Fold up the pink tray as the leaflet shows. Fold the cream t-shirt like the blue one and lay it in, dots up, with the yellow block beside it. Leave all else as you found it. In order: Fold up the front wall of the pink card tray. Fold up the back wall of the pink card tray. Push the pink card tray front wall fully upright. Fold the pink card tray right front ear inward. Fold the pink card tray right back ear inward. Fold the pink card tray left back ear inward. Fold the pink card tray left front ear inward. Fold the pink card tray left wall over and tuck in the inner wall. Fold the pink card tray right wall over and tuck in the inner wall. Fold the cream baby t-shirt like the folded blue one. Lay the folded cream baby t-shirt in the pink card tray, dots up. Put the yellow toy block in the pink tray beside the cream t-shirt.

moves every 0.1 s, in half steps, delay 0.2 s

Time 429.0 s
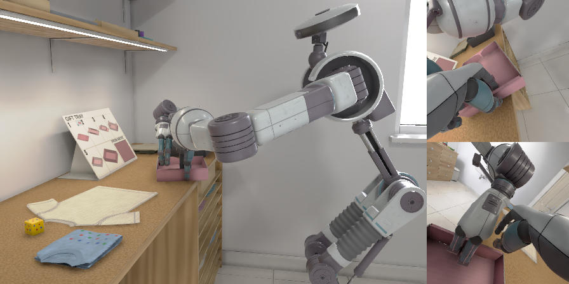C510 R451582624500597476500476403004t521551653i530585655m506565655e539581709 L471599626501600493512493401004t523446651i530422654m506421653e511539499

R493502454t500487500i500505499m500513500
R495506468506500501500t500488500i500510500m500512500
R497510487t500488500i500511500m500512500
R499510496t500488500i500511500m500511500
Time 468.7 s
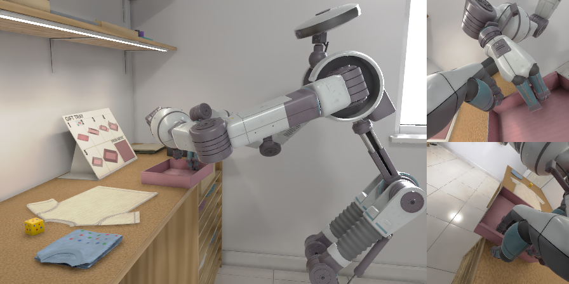C510 R480597669501600504468504405030t521532653i530583655m506584654e574587743 L458589674505597525475525407000t519445651i531437654m506436653e497548539

L497456474499496498500t502514501i499488501m500490501e498476476
L497454458497492500500t502528502i499473502m500477501e501472458
L496464444497488500500t503527503i500477501e507474442
L493474431497486500500t500523501i499480499m500484500e514478432
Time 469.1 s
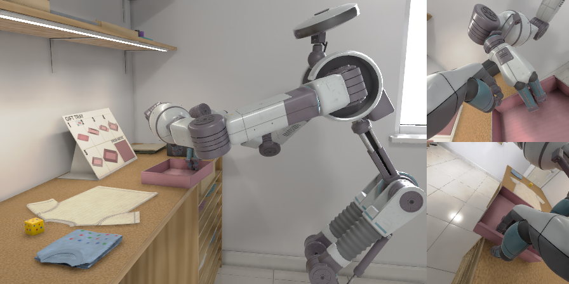C510 R480597669501600504468504405030t521533654i530583655m506583654e574587743 L457582669505597523478524405007t521454652i531427655m506427654e496543534

L492482424497484500500i499491499m500489500e518480428
L492486424496484501500e521482428
L493486428496486501500e522482435
L495486437497488500500e520484445
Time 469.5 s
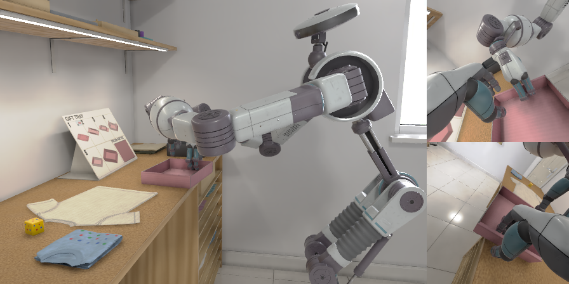C510 R480597669501600504468504405030t521533654i530583655m506583654e574587743 L456578656503598522487522403047t521476653i530408655m506409654e499540522

L494488448499490498500e517486455
L497494468
hold
L500502500
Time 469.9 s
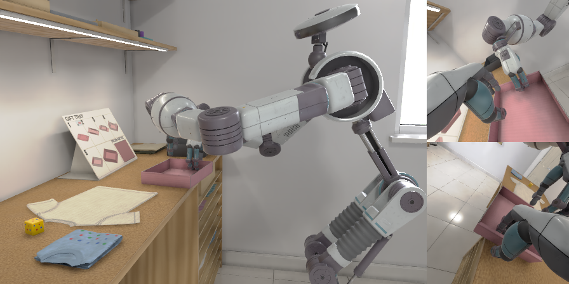C510 R480597669501600504468504405030t521533654i530583655m506583654e574587743 L454575643501598521496521402050t521477653i530407655m506407654e504536509

hold
hold
hold
R500488500496500501500
R500474500491500502500
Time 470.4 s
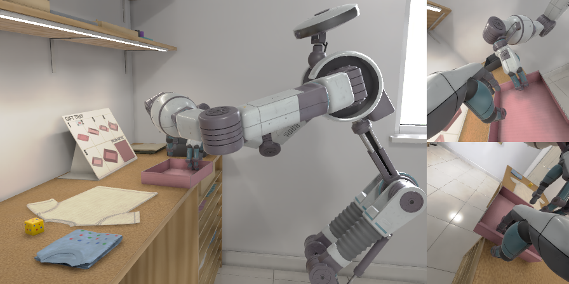C510 R480597669501600504468504405030t521533654i530583655m506583654e574587743 L454575643501598520495520402050t521477653i530407655m506407654e504536509

R498458501488500505500
R496450498487500506500
R491450489488500505500
R486458480491500502500
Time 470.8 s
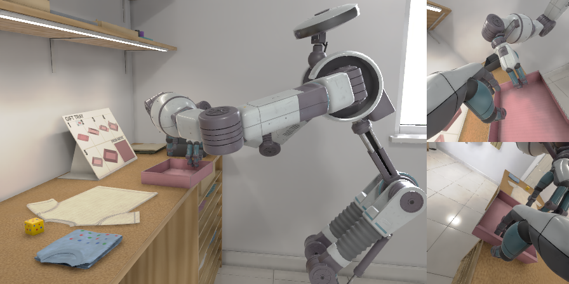C510 R480591669499600498468498405030t521533654i530583655m506583654e574586744 L454575643501598520495520402050t521477653i530407655m506407654e504536509

R486478473
R488498476
R493504485
hold
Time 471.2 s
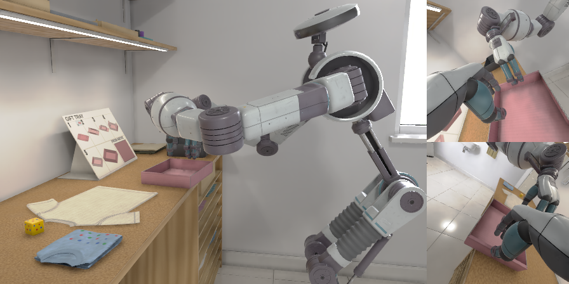C510 R477584664498600493468493406030t521533654i530583655m506583654e570586741 L454575643501598520495520402050t521477653i530407655m506407654e504536509

R500500500
hold
R500502500
R501508502
R501514502
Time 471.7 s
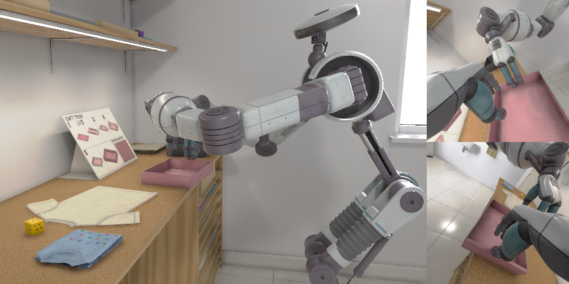C510 R477584663498600493468492406030t521533654i530583655m506583654e570586741 L455575643501598520495520402050t521477653i530407655m506407654e504536509

R501518502
R500518503
R500522503
R500528500t500499500
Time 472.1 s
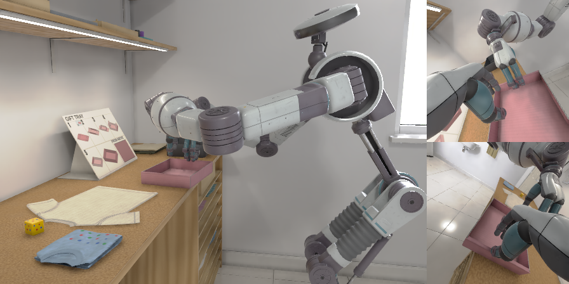C510 R477586663498600493468492406030t521533653i530583655m506583654e571587741 L455575643501598520495520402050t521477653i530407655m506407654e504536509

R499528498t500498500
hold
Rt501497501
hold
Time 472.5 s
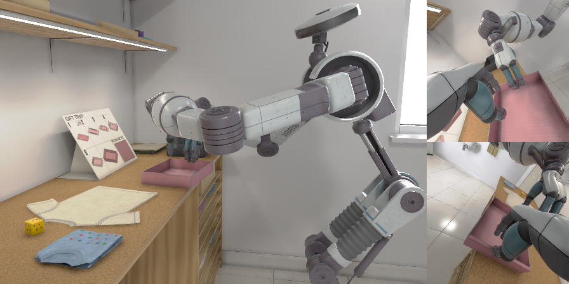C510 R477587664497600494468494406028t521534652i530583655m506583654e571587741 L455575643501598520495520402050t521477653i530407655m506407654e504536509

R499520498t501496501
R497510497t501496502
R497502497
R496500495
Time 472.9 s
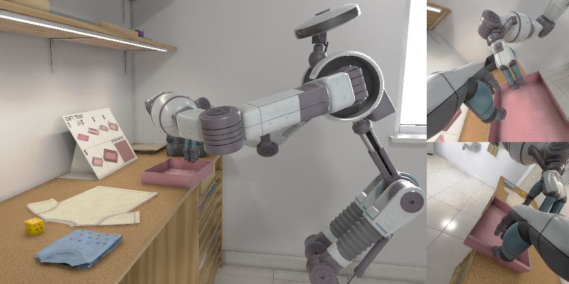C510 R477587664498600494468494406030t521533653i530583655m506583654e571587741 L455575643501598520495520402050t521477653i530407655m506407654e504536509

R498502494
R498512494
R499520498
R500528500t501501500
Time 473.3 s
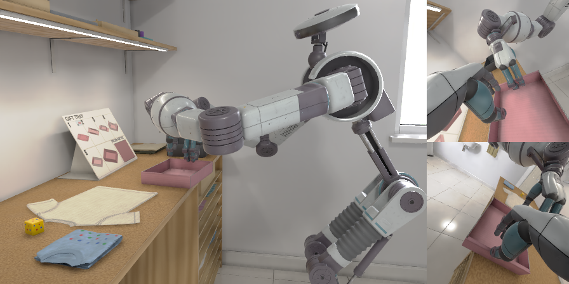C510 R477587663498600493468493406033t521530654i530583655m506583654e570587740 L455575643501598520495520402050t521477653i530407655m506407654e504536509

R500532500t501501500
R499536498t501501500
R497538497
R497538497
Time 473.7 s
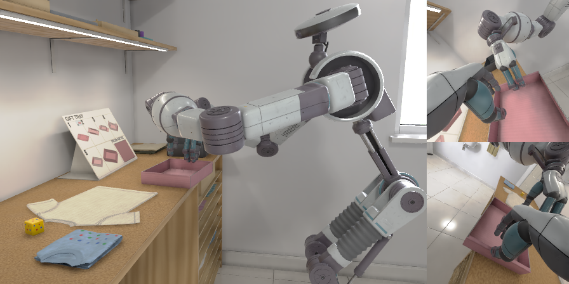C510 R477587663497600495468494406030t521532653i530583655m506583654e571587741 L455575643501598520495520402050t521477653i530407655m506407654e504536509

hold
hold
R497524497 L498504494499494498500t500496500i500504500m500503500
R497512500 L499502486499486498500t500495500i500506500m500507500
R501496507t502499501 L502502475499478498500t500495500i500506500m500505500
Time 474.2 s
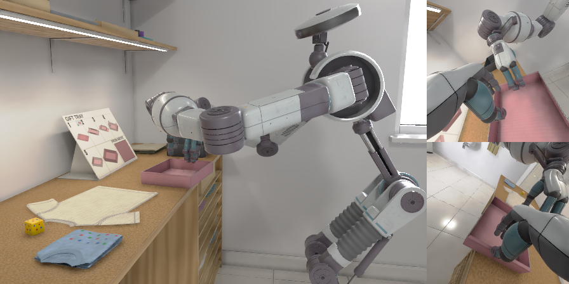C510 R477588663497600496467495406030t521533653i530583655m506583654e570587741 L455575643501598520496520402050t521477653i530407655m506407654e504536508

R507484518 L507500468497472500500t500496500i500506500m500505500
R513492528 L510500466497470500500t500497500i500505500m500505500
R515510534t499500500 L512498467499470498500t500497500
R510538525502500499500 L513502466497470497500t500497500
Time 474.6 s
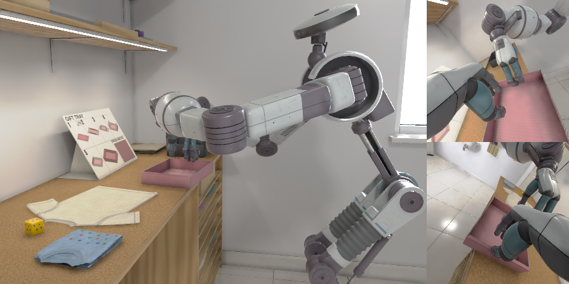C510 R477586665498600494468494406030t523532654i530583655m506583654e571586742 L455575638499598519510519402039t521472653i530413655m506413654e507534502

R503554510504500499500 L510502466497468497500t500499500i500502500
R497550500504500499500 L509502467497468500500t500494499i500505499m500502499e524482463
R499536498504500499500e508512491 L510500466497470500500t500499500i500500499m499500500
R500518500 L510498466497470500500t500499500i500499500m500499500
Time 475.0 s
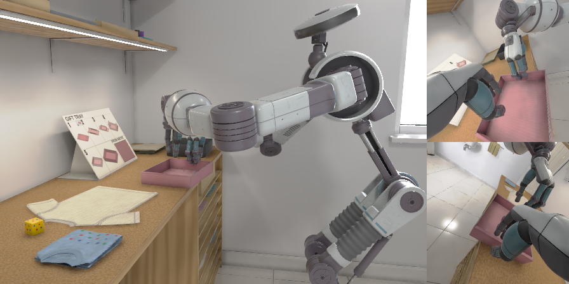C510 R479592670498600494468494405030t522532654i530583655m506583654e576587744 L458575631496599517532517407032t521469653i530417655m506417654e512531493

L510500466499468498500
R500500500 L509500467499468498500
L510502466496470498500
L512502467496470498500
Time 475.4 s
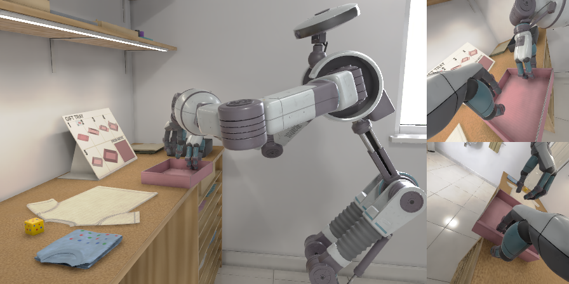C510 R479597670498600496468496405030t522532654i530583655m506583654e578589743 L460575624493599514552516416030t521467653i530417655m506417654e517529487

L510502468496470498500
L509500467496468498500e511494485
L509500467497468500500
L510500466497470500500
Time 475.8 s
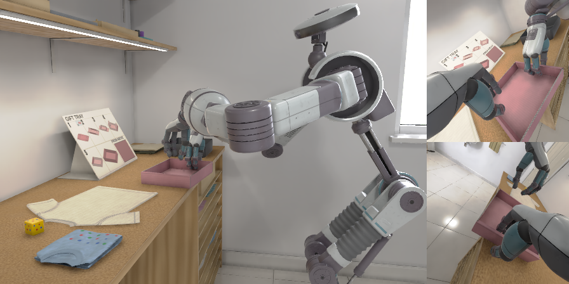C510 R479597670498600496468496405030t522532654i530583655m506583654e578589743 L462575616492599511570513430030t521467653i530417655m506416654e521530483

L510502466497470497500
L509500467496470498500
L510502468496470498500
L508502472497476500500
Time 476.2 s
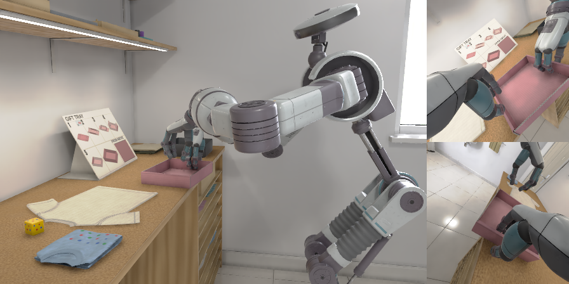C510 R479597670498600496468496405030t522532654i530583655m506583654e578589743 L464575608491599507586511450030t521467653i530417655m506416654e524529479

L505500481497482500500
L502500490497490500500
hold
hold
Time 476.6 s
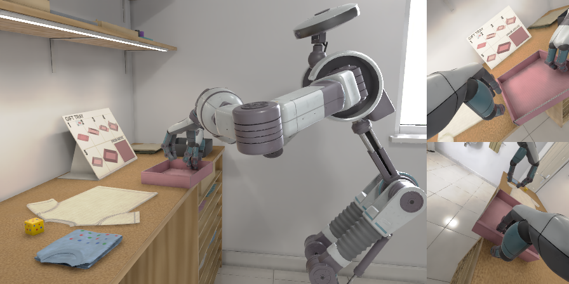C510 R479597670498600496468496405030t522532654i530583655m506583654e578589743 L466575603490599504593510464030t521467653i530417655m506416654e525530479

hold
Rt500503500i500498500m500498500
Rt500506500i500494500m500495500
Rt500506500
